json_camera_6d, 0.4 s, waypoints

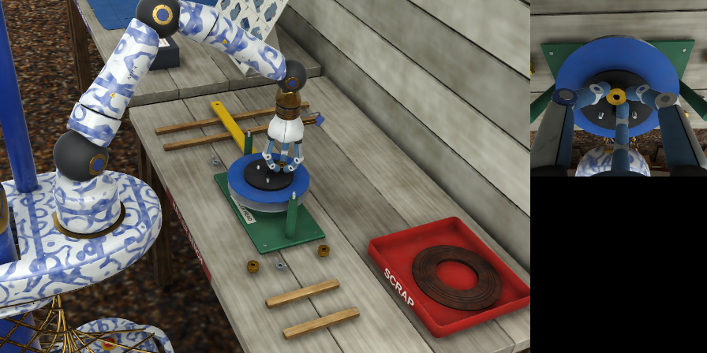R 45 -32 1580, -6 79 61, -13 60 -79, 21, tips 0 -21 146, 11 12 145, -12 14 146. Base. Camera 1063, 6 -79 -61
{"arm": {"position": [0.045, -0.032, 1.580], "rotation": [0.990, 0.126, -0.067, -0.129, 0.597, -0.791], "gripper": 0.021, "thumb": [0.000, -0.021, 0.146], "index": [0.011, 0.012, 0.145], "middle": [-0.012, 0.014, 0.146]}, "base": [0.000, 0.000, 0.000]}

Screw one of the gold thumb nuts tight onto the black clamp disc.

{"arm": {"position": [0.044, -0.032, 1.582], "rotation": [0.611, 0.509, -0.606, -0.789, 0.335, -0.514], "gripper": 0.006, "thumb": [0.000, -0.006, 0.140], "index": [0.003, 0.003, 0.140], "middle": [-0.005, -0.008, 0.137]}, "base": [0.001, 0.001, 0.001]}
